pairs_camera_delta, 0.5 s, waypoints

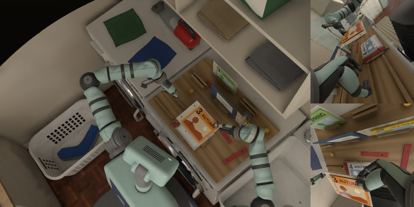R 275 99 1520, -90 -24 36, 29 27 92, 0, tips 13 32 104, 18 45 105, 4 45 105. L 77 -44 1675, 13 36 92, -83 -46 30, 17, tips 14 -19 91, 14 -61 92, 5 -36 62. Base. Camera 2485, -13 -36 -92

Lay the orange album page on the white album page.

R: position x=-12 y=+15 z=+58 rotation rx=-5.9 ry=-6.1 rz=+3.1 grip=+1 thumb thumb_x=+2 thumb_y=+26 thumb_z=-13 index index_x=-2 index_y=-17 index_z=-9 middle middle_x=+0 middle_y=-10 middle_z=-5 | L: position x=+0 y=+0 z=+0 grip=+1 thumb thumb_x=+0 thumb_y=+1 thumb_z=+1 index index_x=-1 index_y=+0 index_z=+0 middle middle_x=+0 middle_y=+0 middle_z=+0 | base forward=+0 left=+0 turn_left=+0.0
